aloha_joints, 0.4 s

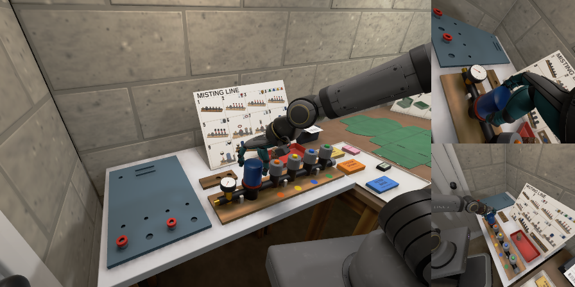R joints -78 -21 -52 139 -14 19 -9, 359 174 943, 1 0 -100, 72 69 1, 59, tips 13 3 105, 20 75 106, 5 75 105. Torso joints 505. Camera -81 320 1283, 86 -8 -50, -11 -99 -3
[-1.368, -0.366, -0.901, 2.426, -0.238, 0.328, -0.154, 0.74, 0.013, 0.003, 0.105, 0.020, 0.075, 0.106, 0.005, 0.075, 0.105, 0.505]

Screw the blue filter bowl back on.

[-2.073, -0.884, -1.516, 2.082, -0.352, 0.895, -1.072, 0.74, 0.013, 0.004, 0.105, 0.020, 0.076, 0.106, 0.005, 0.075, 0.105, 0.505]
